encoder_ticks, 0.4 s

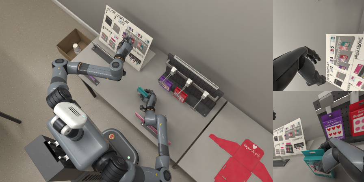R joints 27 42 -56 94 -139 12 -105, 497 68 96, -1 85 -52, 100 2 0, 22, tips 16 26 123, 25 64 125, 6 65 124, -13 40 64. L joints 21 59 -40 122 -20 -91 33, 568 342 311, 27 82 -50, -94 11 -32, 54, tips 17 -12 124, 27 -82 125, 6 -82 125, -13 -40 67. Torso joints 695. Base. Camera 176 -340 1584, 19 29 -94, 76 -65 -5
2359,2523,1408,3123,471,2183,856,22,16,26,123,25,64,125,6,65,124,-13,40,64,2289,2718,1592,3432,1815,1017,2426,54,17,-12,124,27,-82,125,6,-82,125,-13,-40,67,695,0,0,2048

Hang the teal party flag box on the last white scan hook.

2418,2618,1364,3163,532,2152,849,7,19,50,116,24,50,121,6,56,121,-13,40,60,2291,2716,1590,3431,1815,1016,2426,54,17,-11,124,26,-82,125,6,-82,125,-13,-40,66,695,0,0,2048
